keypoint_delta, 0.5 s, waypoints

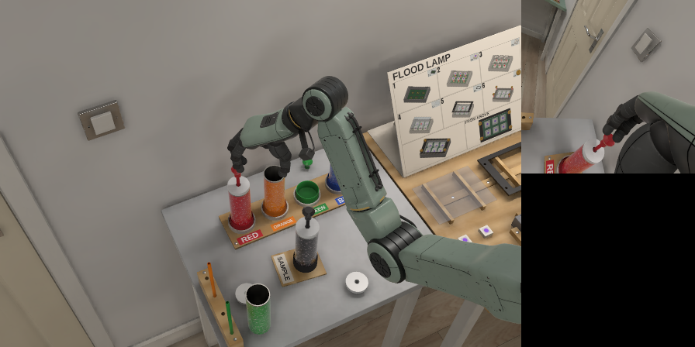R -24 1062 846, -1 100 2, -96 -1 26, 75, tips 19 9 149, 31 103 150, 8 103 150, -13 48 80. Camera 1339, -2 79 61, 100 2 0

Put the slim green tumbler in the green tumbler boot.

R489555320505499497496499498t500500500i500500500m500500500r500500500
